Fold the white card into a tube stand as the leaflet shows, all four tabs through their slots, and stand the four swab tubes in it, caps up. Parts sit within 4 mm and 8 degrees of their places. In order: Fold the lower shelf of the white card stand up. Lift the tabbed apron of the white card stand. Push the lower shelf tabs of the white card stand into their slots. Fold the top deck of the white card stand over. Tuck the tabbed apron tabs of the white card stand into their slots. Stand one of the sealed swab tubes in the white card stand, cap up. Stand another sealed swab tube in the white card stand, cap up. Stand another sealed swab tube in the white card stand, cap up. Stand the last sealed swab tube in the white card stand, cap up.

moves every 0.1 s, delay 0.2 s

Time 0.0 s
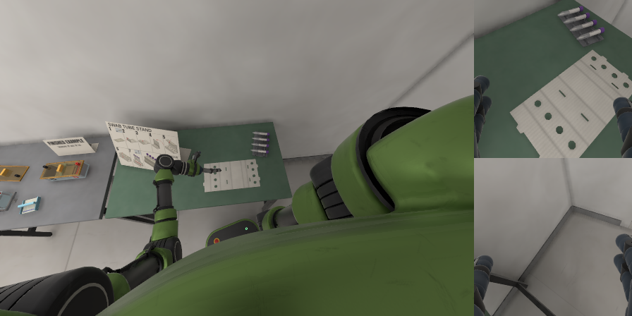C564 R628714328546562563570519431126t500425646i512574647m488574647e536654262 L466700344546567558578500437126t500575645i512426647m488426647e446655239

R500499499 L500499499
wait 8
R498499502500499500500t500501500i500499500m500499500 L499499499500499500500t500499500i500501500m500501500
R487492519500493503500t500509500i500491500m500491500 L495498499496494501500t500491500i500509500m500509500
R475485539501485505500t500512500i500488500m500488500 L491496500491488502500t500488500i500512500m500512500
R463480554500480508500t500511500i500489500m500489500 L487494501487484502500t500489500i500511500m500511500
R456478558500477508500t500510499i500490499m500490499 L486494502485482503500t500489500i500511500m500511500
R449478557499476509500t500511500i500489500m500489500 L486493503485481503500t500489500i500511500m500511500
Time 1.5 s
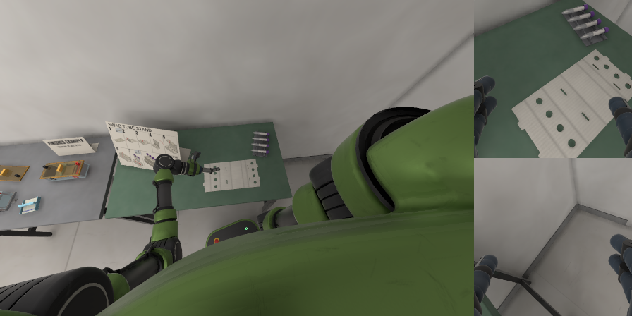C564 R625713334540563566573520435116t500433646i512566647m488566647e537655262 L465700344542570558581498442117t500568646i512434647m488434647e446655239

R445479554498476509500t500511500i500489500m500489500 L485493503485481503500t500489500i500511500m500511500
R440480550497476509500t500512500i500488500m500488500 L485493502485481503500t500489500i500511500m500511500
R438482546496477509500t500511500i500489500m500489500 L485493503485481503500t500489498i500511497m500511497
R435483541495477509500t500511500i500489500m500489500 L485493503485481503500t500489494i500511493m500511493
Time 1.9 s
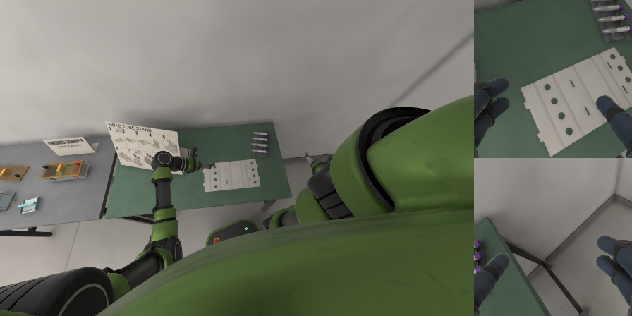C564 R611707351520567572584526453093t500444646i512554647m488554647e543655261 L460699345530579553591493458093t500556646i512445647m488445647e446655239

R433484537494477509500t500511500i500488500m500488500 L485493503486481503500t500488488i500512487m500512487
R431486533493477508500t500512500i500488500m500488500 L485494503486481503500t500488486i500512487m500512487
R430487530492477508500t500512500i500488500m500488500 L485494503485481503500t500489489i500510490m500510490
R429489526491477507500t500512500i500488500m500488500 L484494503485481503500t500498500i500501500m500501500
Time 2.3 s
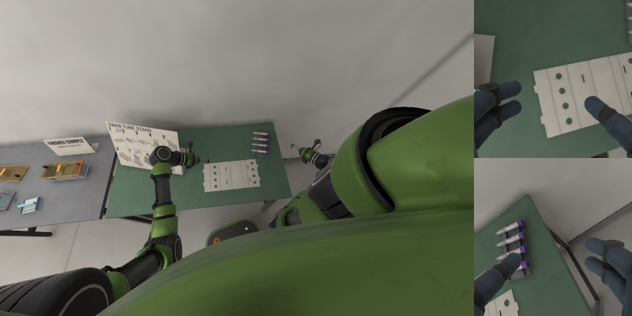C564 R588701368492572569591533476063t500459646i512540647m488540647e549656263 L454697346515590542598491483061t500540640i512462640m488462640e445654242

R428490523490477507500t500513500i500488500m500488500 L484494503485481503500t500493497i500505498m500505498
R427491518489478506500t500513500i500487500m500487500 L484494503485481503500t500498498i500502499m500502499
R426491515488478505500t500503499i500497499m500497499 L485494503485481503500t500499497i500502498m500502498
R426491510487478504500t500512496i500490497m500490497 L484494503485481503500t500498499i500502499m500502499
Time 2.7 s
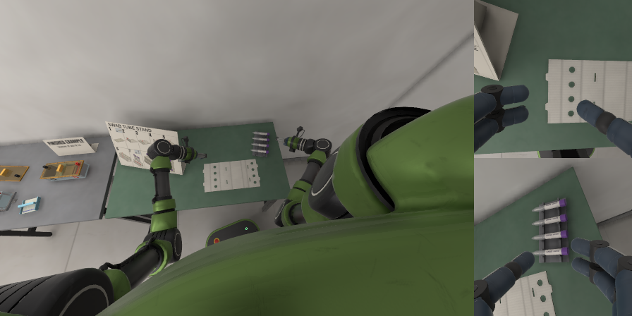C564 R564697377470577556592539496035t500474646i512526647m488526647e554656270 L449695347504596528600494506045t500532633i512469633m488469633e445653246

R426491507487478504500t500503500i500497500m500497500 L484494503486481503500t500500499i500500499m500500499
R426491503487479503500t500511497i500491498m500491498 L484494504486481503500t500499500
R426491500486479502500t500499501i500500501m500500501 L485494503486482503500t500501500
R426490496486479501500t500504499i500496499m500496499 L489495502490487502500
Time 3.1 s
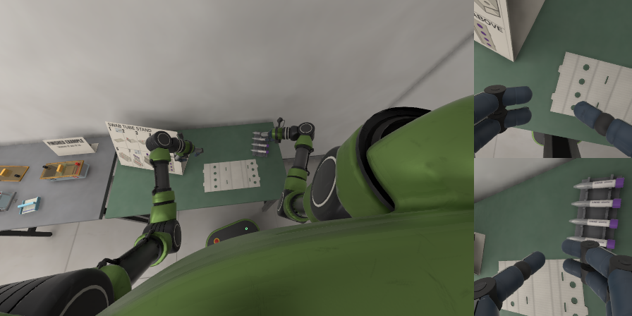C564 R543695380456581538590543510017t500483644i512517645m488517645e556655280 L444694348498599513597499526039t500529630i512472631m488472631e444652253

R426490493485480500500t500510496i500492497m500492497
R426489489485480499500t500500501i500499500m500499500
R427487485485480497500t500504499i500497499m500497499
R428485481486480496500t500492504i500505503m500505503
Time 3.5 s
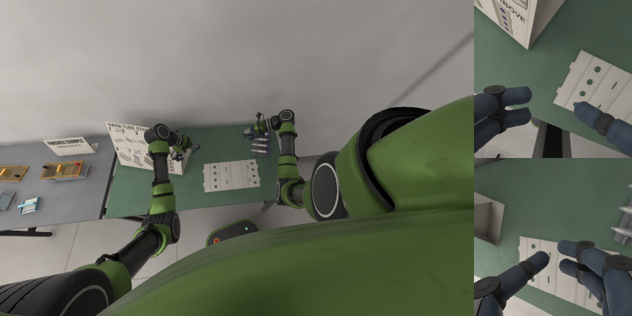C564 R515693379449585510584548525005t500489643i512512645m488512645e553652291 L440692349494600497590507543040t500529629i512472630m488472630e443649258

R433485479487481496500t500494502 L500499499500500500500
R452489483491487497500i500504502m500504502
R474493489
R491497495
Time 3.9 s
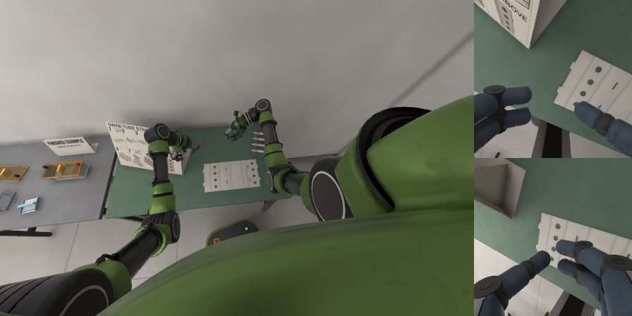C564 R492689374453587485580549535008t500487645i512513646m488513646e546648303 L440692349494600497590507544040t500529629i512472630m488472630e443649258

hold
hold
hold
hold
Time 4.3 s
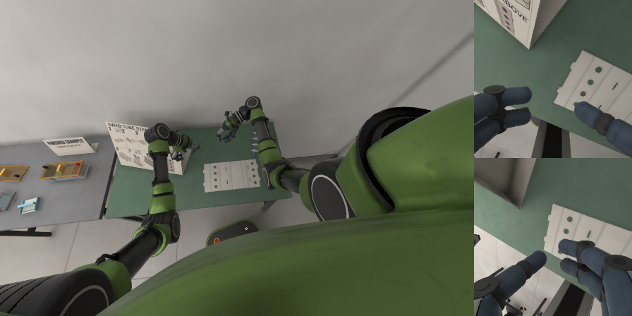C564 R486687371455587478578550538013t500484645i512514647m488514647e543647305 L440692349494600497590507544040t500529629i512472630m488472630e443649258

hold
L499499498
R500498498
hold
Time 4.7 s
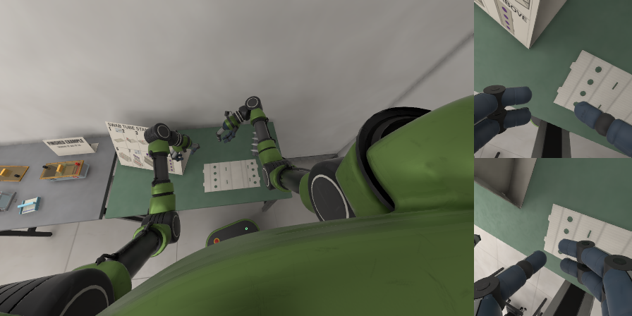C564 R485687371455587478578550538013t500484645i512514647m488514647e543646305 L440692349494600497590507544040t500529629i512472630m488472630e443649259

R500499498
hold
hold
B498500496
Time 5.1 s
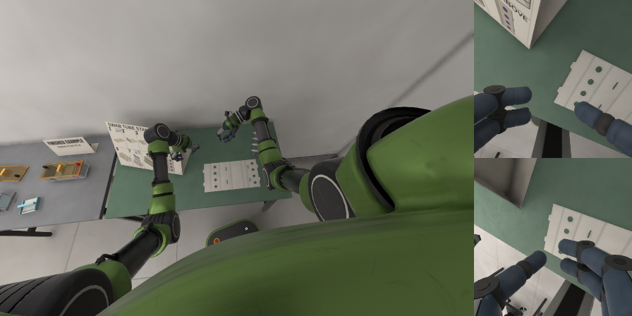C564 R485687371455587478578550538013t500484645i512514647m488514647e543647305 L440692349494600497590507544040t500529629i512472630m488472630e443649258

B493499484
B486498467
B479497451
B474496440
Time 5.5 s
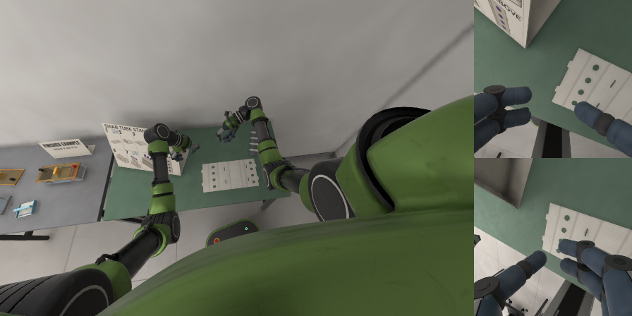C564 R486687371455587478578550538013t500484645i512514647m488514647e543646305 L440692348494600497590507544040t500529629i512472630m488472630e443649257

B471496434
B471496434
B474496439
B479497450
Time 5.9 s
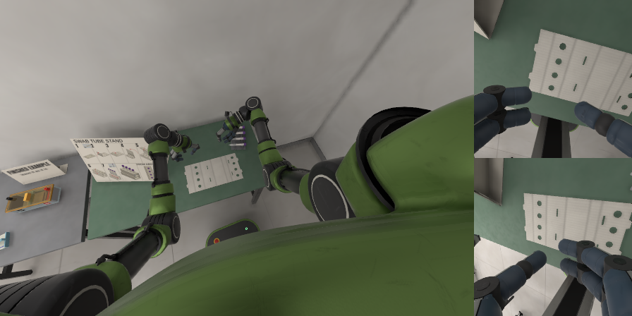C564 R486687370455587478578550538013t500484645i512514647m488514647e543647304 L440692348494600497590507544040t500529629i512472630m488472630e443650257

B485498464
B493499482
hold
hold
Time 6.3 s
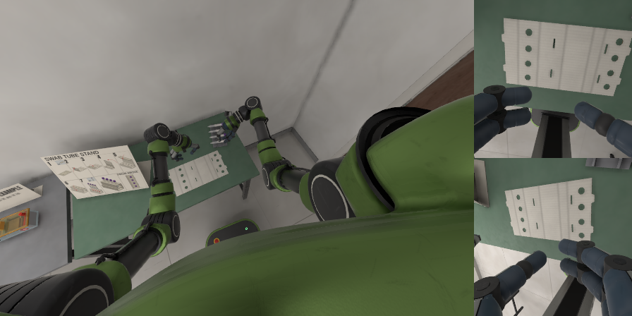C564 R485687372455587478578550538013t500484645i512514647m488514647e541646307 L439692349493600497590507544040t500529629i512472630m488472630e441649260

hold
R501498498500499500500
hold
hold
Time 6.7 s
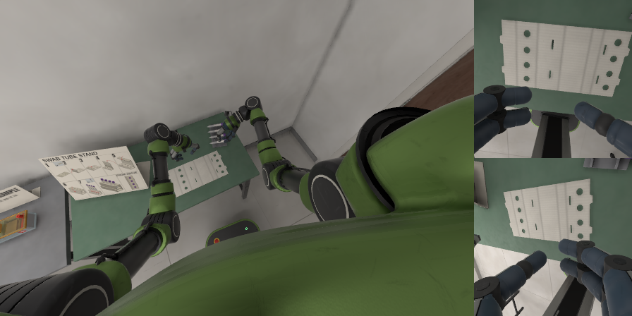C564 R486687371455587478578550538013t500484645i512514647m488514647e544646305 L440692348494600497590507544040t500529629i512472630m488472630e443649258

hold
hold
hold
R500500499 L500500499
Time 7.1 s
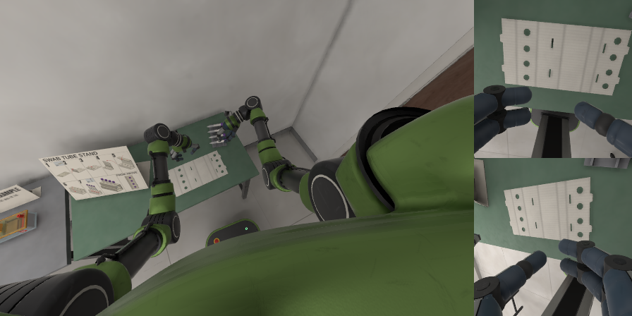C564 R485687371455587478578550539013t500484645i512514647m488514647e543646306 L440692349494600497590507544040t500529629i512472630m488472630e443650259

R500503498e500503501 L500503498e500504501
R501509498e500509501 L501509498e500510501
R500516498e499517502 L500517498e500517502
R500524499e499522502 L500524499e500523502
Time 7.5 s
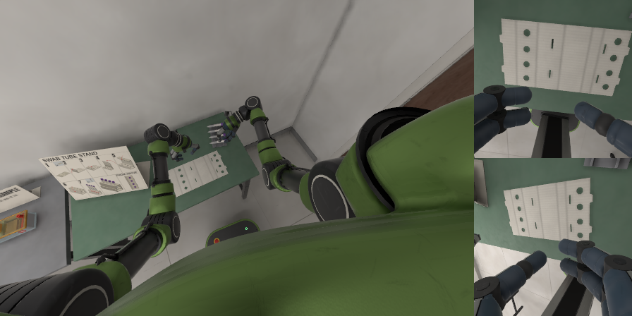C564 R485687371455587478578550539013t500484645i512514647m488514647e543646305 L440692348494600497590507544040t500529629i512472630m488472630e443649258

R500530499e499525502 L500530500e500526501
R500531499e500526502 L500531500e500527501
R500529499e500526502 L500529499e500527501
R500527499e500526502 L500527498e500527501
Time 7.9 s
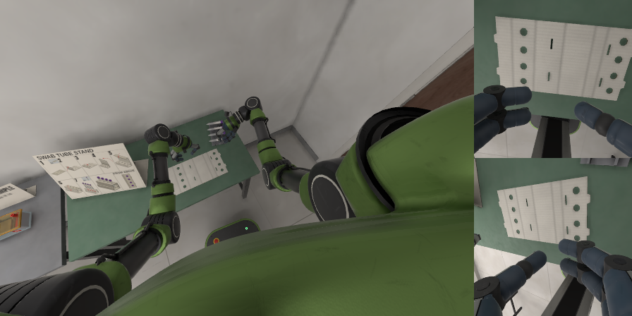C564 R485688371455587478578550539013t500484645i512514647m488514647e543645306 L440693349494600497590507544040t500529629i512472630m488472630e443648258

R500527499e499526502 L500526498e500527501
R500527499e499526502 L500527498e500527502
R500527499e499526502 L500527499e500527502
R500527499e500527502 L500527499e500527502
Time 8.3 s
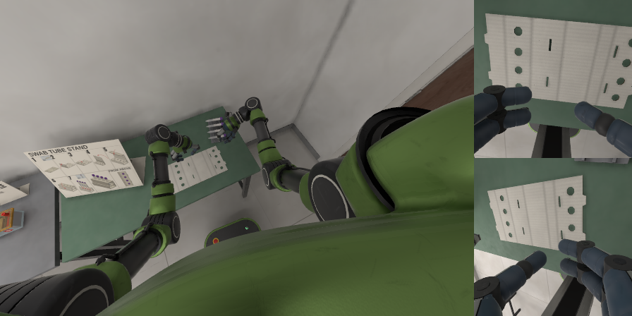C564 R485689371455587478578550539013t500484645i512514647m488514647e543645306 L440693348494600497590507544040t500529629i512472630m488472630e443648258

R500526499e500527501 L500526499e500527502
R500527499e500527501 L500527499e500527502
R500527498e500527501 L500527499e500527502
R500526498e500527501 L500527499e500527502
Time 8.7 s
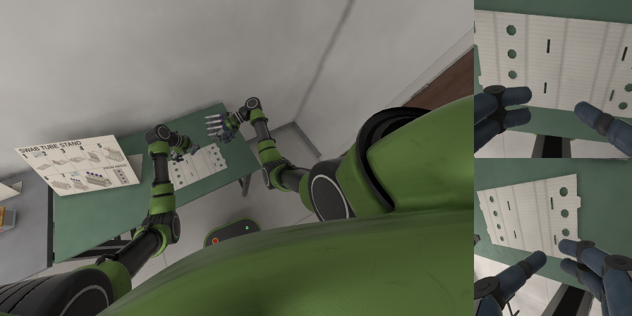C564 R485689371455587478578550539013t500484645i512514647m488514647e543645306 L440694348494600497590507544040t500529629i512472630m488472630e443648258

R500526499e500527502 L500527499e500527502
R500525499e499527502 L500526499e500527502
R500523499e500527502 L500522499e499527502
R500517499e500523501 L500516499e499523503
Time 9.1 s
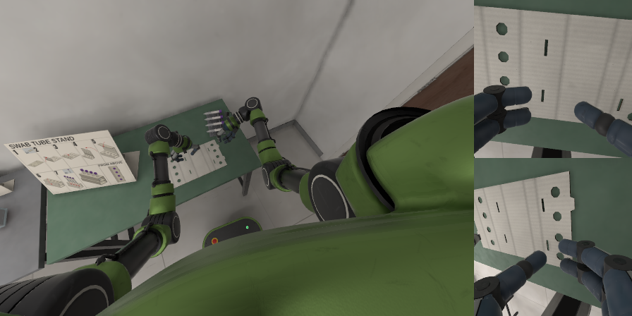C564 R485689371455587478578550539013t500484645i512514647m488514647e543645306 L440694349494600497590507544040t500529629i512472630m488472630e443648258

L500509499
hold
hold
hold
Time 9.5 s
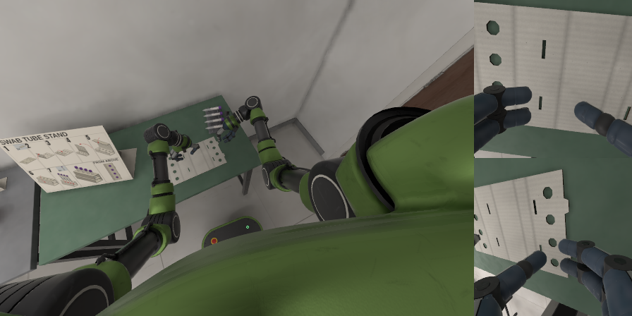C564 R485687371455587478578550539013t500484645i512514647m488514647e543646306 L440692348494600497590507544040t500529629i512472630m488472630e443649258

R498517498 L499516499
R495533498 L497531500
R493542497500501500500 L497540500
R493540497 L497538500
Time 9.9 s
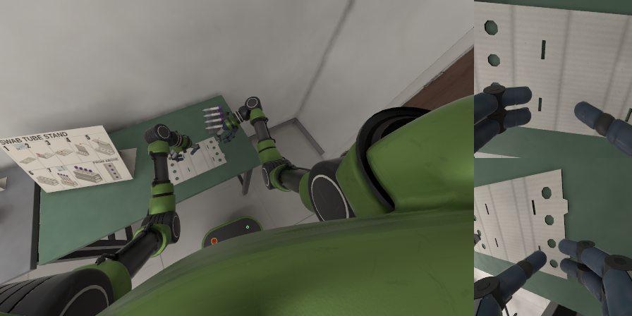C564 R485689371455587478578550539013t500484645i512514647m488514647e543646306 L440694349494600497590507544040t500529629i512472630m488472630e443650259

R494532496 L499531499
R496524496 L500525499
R497514497 L500516499
L500508499
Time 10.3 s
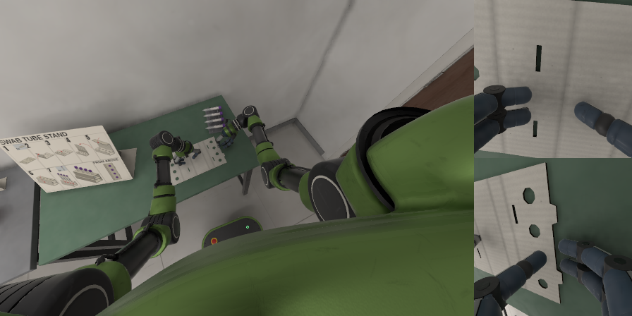C564 R483702370455587478578550538013t500484645i512514647m488514647e542646306 L439706349494600497590507544040t500529629i512472630m488472630e443650258

hold
Lt500502502
Ri500503501m500503501 Lt500503503
Ri500504501m500504501
R496502497500500498500i500505502m500505502 L499506498t500504504
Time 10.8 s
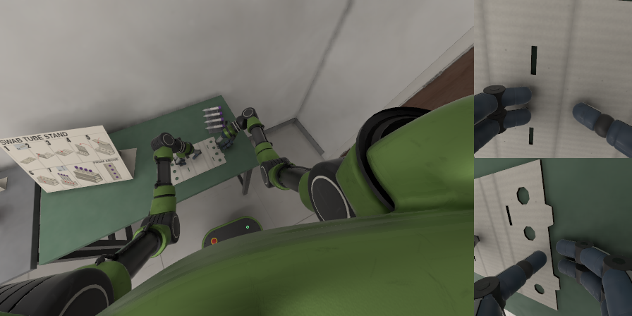C564 R482704371455587479578550538010t500484645i512512645m488512645e541645308 L439708350495600498590506544038t500527627i512472630m488472630e442650259

R492502494502500495500 L499508498
R488501492503500493500i500506502m500506502
R486501491503500492500i500506502m500506502 Lt500505504
R486502492503500494500 Lt500506505
R489502494i500505502m500505502 Lt500507505
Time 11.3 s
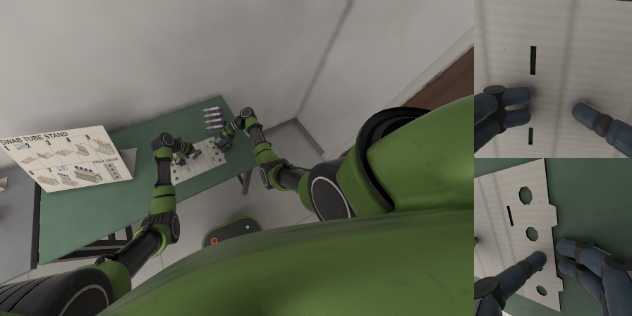C564 R480704370459589480580546539011t500484645i512513646m488513646e540646307 L439708350495600498590505544037t500526628i512472630m488472630e442650259

R492503495m500504502
Lt500508505
Ri500501501 Lt500508506
Ri500500501m500500501 Lt500509506
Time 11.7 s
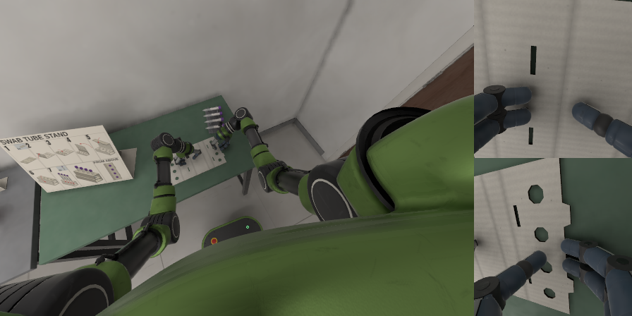C564 R478704369464592483582540540015t500484645i512517647m488517647e539647305 L439708350495600498590505544037t500527628i512472630m488472630e442650259

Ri500499501m500499501
Lt500510506
Ri500498501m500498501 Lt500511506
R496503497i500497501m500497501
R495501496499500500500 Lt500511505
R495499496500500499500i500496500m500496500 Lt500512505
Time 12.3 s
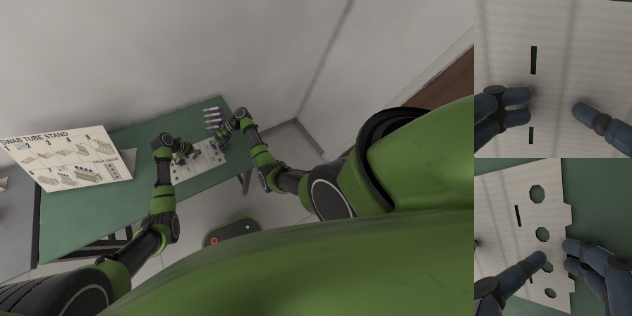C563 R477703369464592483583539540016t500484645i512518647m488518647e538647305 L438708350495600498590505544037t500527629i512472630m488472630e442650259

R495498496500500498500i500495499m500495499
R495495496501500496500i500493498m500493499 Lt500513505
R494492496502500495500m500492498 L499510498
R493488496503499493500i500491497m500491497
